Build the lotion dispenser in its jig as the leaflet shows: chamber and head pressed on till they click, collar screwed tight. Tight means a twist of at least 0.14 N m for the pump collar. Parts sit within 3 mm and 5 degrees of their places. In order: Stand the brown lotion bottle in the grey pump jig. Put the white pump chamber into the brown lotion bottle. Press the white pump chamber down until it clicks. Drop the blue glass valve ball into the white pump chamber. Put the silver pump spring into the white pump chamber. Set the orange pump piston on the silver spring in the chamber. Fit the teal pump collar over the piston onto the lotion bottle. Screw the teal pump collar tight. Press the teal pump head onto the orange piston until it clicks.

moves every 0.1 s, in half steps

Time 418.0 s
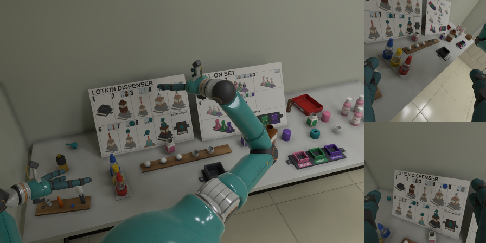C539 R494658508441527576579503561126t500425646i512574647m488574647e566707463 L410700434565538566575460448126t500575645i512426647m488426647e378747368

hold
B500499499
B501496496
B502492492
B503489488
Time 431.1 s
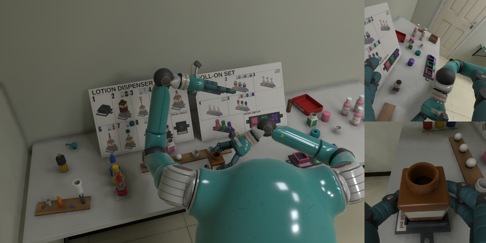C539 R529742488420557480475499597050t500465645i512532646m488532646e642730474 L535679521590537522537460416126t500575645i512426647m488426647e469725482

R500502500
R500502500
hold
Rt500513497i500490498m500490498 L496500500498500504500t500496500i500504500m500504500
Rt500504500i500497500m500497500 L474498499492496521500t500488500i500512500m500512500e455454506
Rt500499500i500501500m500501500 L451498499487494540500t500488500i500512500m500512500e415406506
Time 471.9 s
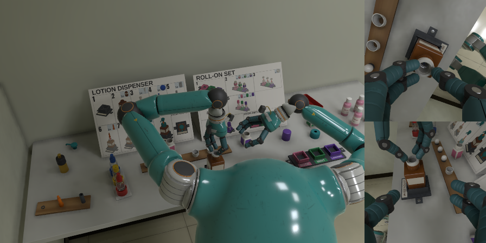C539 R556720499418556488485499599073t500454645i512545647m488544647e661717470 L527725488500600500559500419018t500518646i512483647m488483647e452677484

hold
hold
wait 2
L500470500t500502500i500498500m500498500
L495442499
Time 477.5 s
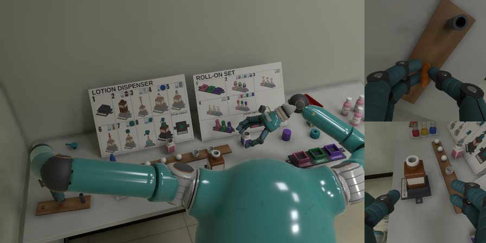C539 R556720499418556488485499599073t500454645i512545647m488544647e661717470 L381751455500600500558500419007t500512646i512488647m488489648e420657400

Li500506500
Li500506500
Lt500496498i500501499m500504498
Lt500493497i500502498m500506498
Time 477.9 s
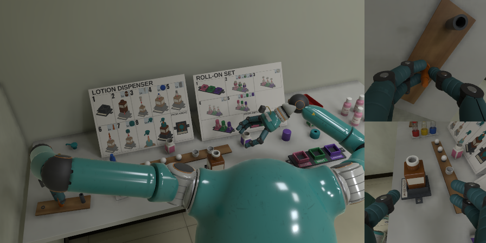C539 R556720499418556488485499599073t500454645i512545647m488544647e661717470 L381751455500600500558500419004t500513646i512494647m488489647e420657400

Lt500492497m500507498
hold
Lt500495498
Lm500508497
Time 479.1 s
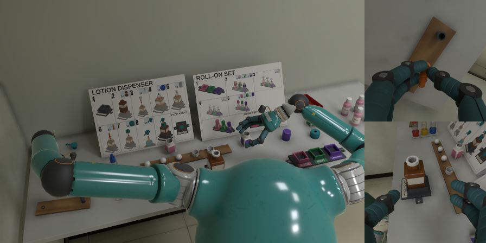C539 R556720499418556488485499599073t500454645i512545647m488544647e661717470 L388735456500600501559501419001t500510646i512495645m488488648e423653393

L567414514
L575422516
L583434518
L594450521499502498500
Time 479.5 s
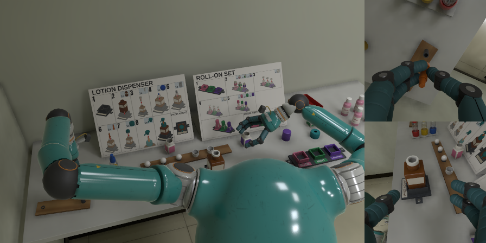C539 R556720499418556488485499599073t500454645i512545647m488544647e661717470 L404718460499600501559501419001t500510646i512495645m488488648e427649388

L599464522e501496502
L605480524e496502509
L606492525e492502519
L608500524498500497500
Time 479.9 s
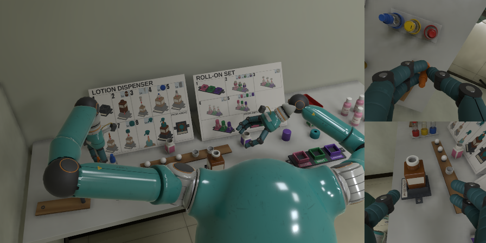C539 R556720499418556488485499599073t500454645i512545647m488544647e661717470 L423713464499600500558501419001t500510646i512495645m488488648e426649390

L608500524
L608502524
L608502524m500509496
L608500524e475524575
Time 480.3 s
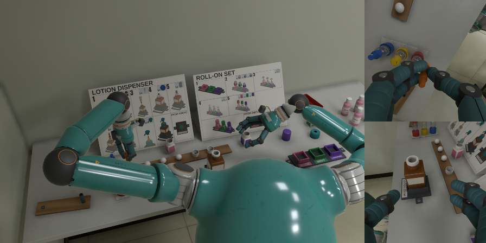C539 R556720499418557488485499599073t500454645i512545647m488544647e661717470 L450713470499600500558501419001t500510646i512495645m488488647e423650400

L605500524e472536594
L605500524m500508497
L608500524498498497500
L608502524
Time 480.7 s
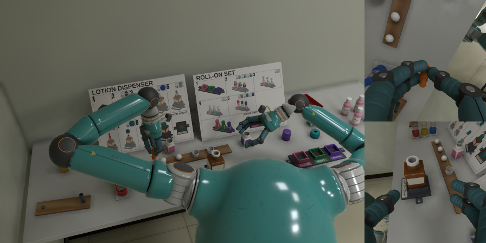C539 R556720499418557488485499599073t500454645i512545647m488544647e661717470 L473713476499600500558501419001t500510646i512495645m488489647e418659425

L605502524499500498500
L607502523e545552650
L608500524e566538642
L608500524
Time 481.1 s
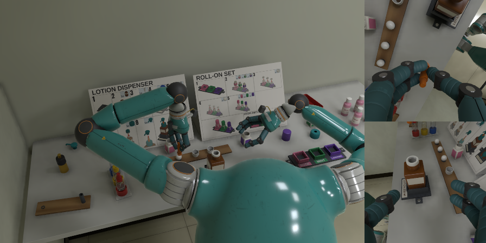C539 R556720499418557488485499599073t500454645i512545647m488544647e661717470 L496713481500600501558501419001t500510646i512495645m488489647e427671458

L608502524497500499500
L608502524e590500593
L602502523e592484573
L586506519e576488553
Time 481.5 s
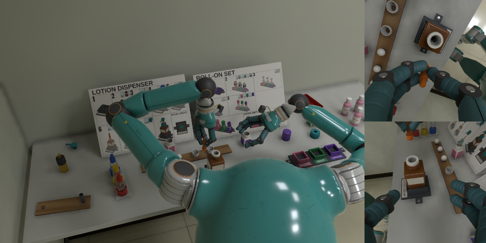C539 R556720499418557488485499599073t500454645i512545647m488544647e661717470 L519713487499600500558500419001t500510646i512495645m488489647e447672479

L564510513
L533504508
L511502503
L500500500
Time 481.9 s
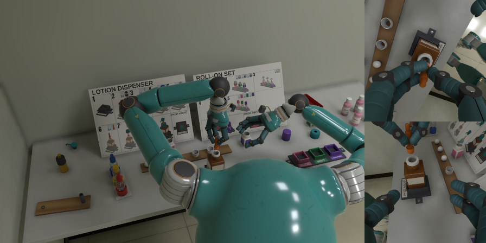C539 R556720499418557488485499599073t500454645i512545647m488544647e661717470 L528714489499600500558500419001t500510646i512495645m488489647e455671485

hold
L500502500502500499500
L502510499505500501500
L501518497509500507500
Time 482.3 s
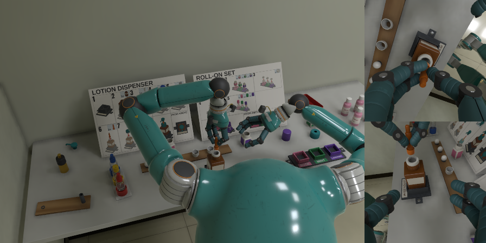C539 R556720499418556488485499599073t500454645i512545647m488544647e661717470 L528715489499600502558502419001t500510646i512495645m488489647e455672485

L501520497506500506500
L500520500
L500520500
L500520500
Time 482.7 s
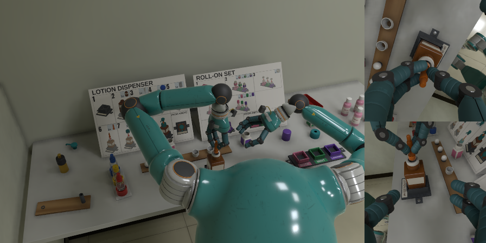C539 R556720499418556488485499599073t500454645i512545647m488544647e661717470 L528720489497600505558506419001t500510646i512495645m488489647e456673485

L500520500
L500518500
L500510500
hold
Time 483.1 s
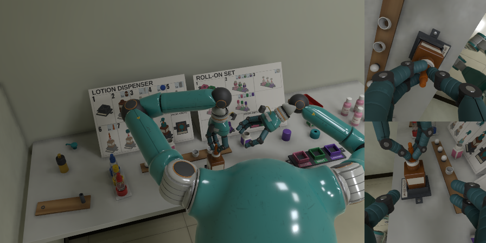C539 R556720499418556488485499599073t500454645i512545647m488544647e661717470 L528723489497600505558506419001t500510646i512495645m488489647e456675486

hold
R526502512492508491500t500505500i500496500m500496500 Lt500497499m500506498
R556502527486516480500i500495500m500495500 Lt500499499m500502499
R579502539481522476500t500505500i500495500m500495500 L500500500t500501500i500499500m500499500
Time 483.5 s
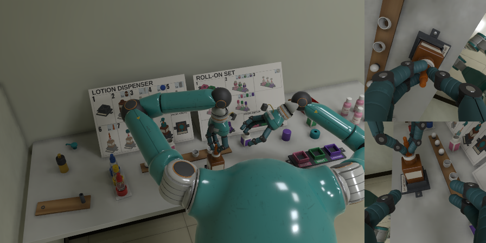C539 R560721501421560489489504599070t500456645i512543647m488543647e664714469 L528723488497600505558506419002t500510646i512495645m488489647e455675486

R589502544476524472500t500505500i500495500m500495500 Lt500502500i500497500m500498500
R592502545474526469500t500505500i500495500m500495500 Lt500503500i500496500m500497500
R593504547476528468500t500505500i500495500m500495500 Lt500504500i500495500m500496500
R593504547479530468500t500504500 Lt500509500i500489501m500492499
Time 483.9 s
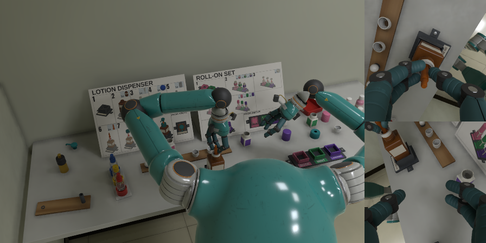C539 R579722511433574491510521597058t500462645i512537647m488537647e669703468 L528723488497600505558506419007t500513646i512492645m488486647e455675485

R593504547483530471500t500501500 L500496500i500489501m500494499
R592504545485530472500t500506499i500495499m500495499 L500472500
R592504545485532472500t500500501i500499500m500499500 L494448501m500499500
R593504547485534472500t500499500 L465446504500498500500i500498501
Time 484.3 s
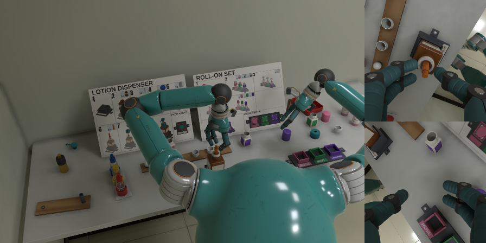C539 R603723523452587494541528587049t500467645i512533646m488533646e671695468 L528717489497600505558506419024t500521646i512481646m488480647e455672485

R593504547487534470500 L433458509500496500500
R590504546489534469500i500501500m500501500 L412476513500496500500
R590506546491536470500 L403490514500496500500
R590512546494538471500 L399498514501496502500
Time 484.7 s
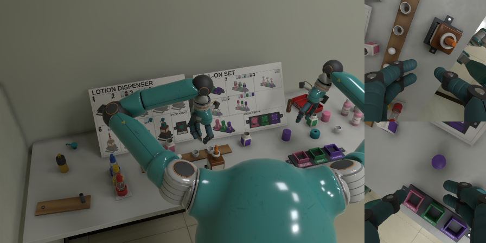C539 R623724533470595496568524570052t500464645i512534647m488534646e670689470 L510711491497600504561505421025t500522646i512480647m488480647e440670474

R589520544495538468500 L399498514501494502500
R583538541495540468500 L402496515500494500500
R572552539499540470500 L404496515500494500500
R555556530502532476500 L419498513501496502500
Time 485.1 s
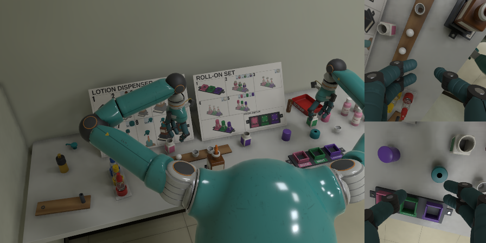C539 R642732542492600499589508545053t500464645i512534646m488534646e667688472 L489711494497600504564505423025t500522646i512480647m488480647e426669456

R537546520501522483500 L442498509
R520528509501512490500 L470498504
hold
hold
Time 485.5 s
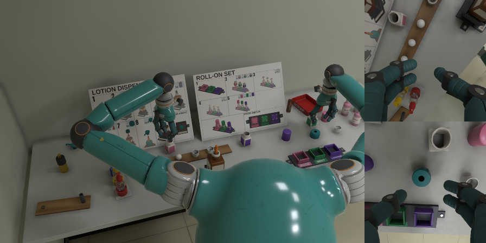C539 R648738545500600500593500536053t500464645i512534646m488534646e666690473 L480710495496600504564506424025t500522646i512480647m488480647e423668450

hold
R493522500
R489546497
R489560497
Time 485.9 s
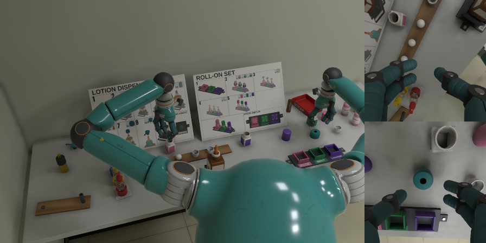C539 R647741545500600500593500536053t500464645i512534646m488534646e666692473 L481710495496600504565506424025t500522646i512480647m488480647e423668450

R493558500 L500500500
R496550500
R497540499
R500530500
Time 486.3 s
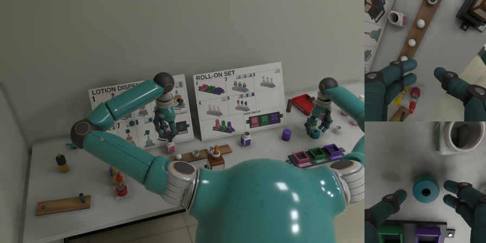C539 R645754544500600500593500536053t500464645i512534646m488534646e666697473 L481710495496600504564506424025t500522646i512480647m488480647e423668450

R500522500
R500512500
hold
hold
R500496500t500504500i500496500m500496500
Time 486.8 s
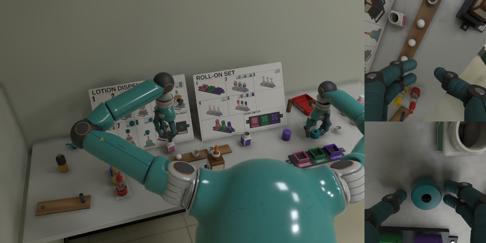C539 R645757544500600500593500536053t500464645i512534646m488534646e665698473 L481710495496600504565506424025t500522646i512480647m488480647e423668450

R501494502i500495500m500495500
R501496502t500505500i500495500
Rt500504500i500495500m500495500
Rt500504500i500495500m500495500
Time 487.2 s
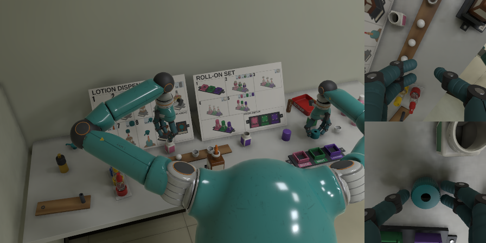C539 R645756545500600500593500536043t500469645i512529647m488530647e665698473 L481710495496600504565506424025t500522646i512480647m488480647e423668450

Rt500504500i500495500m500495500
Rt500504500i500495500m500495500
Rt500504500i500495500m500495500
Rt500501500i500499500m500499500
Rt500505499i500497499m500497499
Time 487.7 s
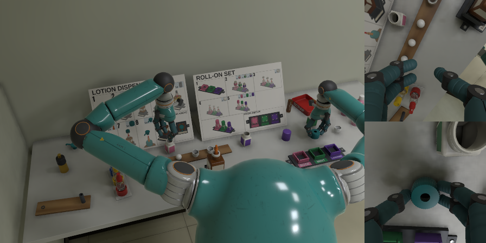C539 R645756545500600500593500536036t500472646i512525647m488525647e665698473 L481710495496600504565506424025t500522646i512480647m488480647e423668450

Rt500510497i500493498m500493498
Rt500514496i500490497m500490497
Rt500513496
Ri500490497m500489497
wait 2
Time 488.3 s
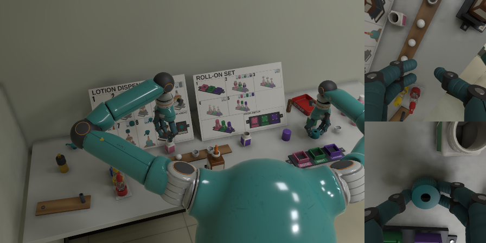C539 R645756545500600500593500536033t500474645i512524646m488524646e665698473 L481710495496600504565506424025t500522646i512480647m488480647e423668450

R493470497500496500500
R484440493500488500500
R467420485500472500500
R451416476500460500500
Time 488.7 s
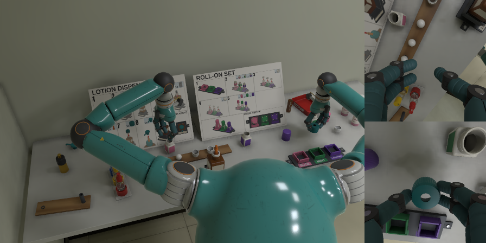C539 R641746543500600500589500546033t500474645i512524646m488524646e666694473 L481710495496600504565506424025t500522646i512480647m488480647e423668450

R446412472500454500500
R444412473499452498500
R442412474498452501500e488452512
R440414473498452501500e490436506
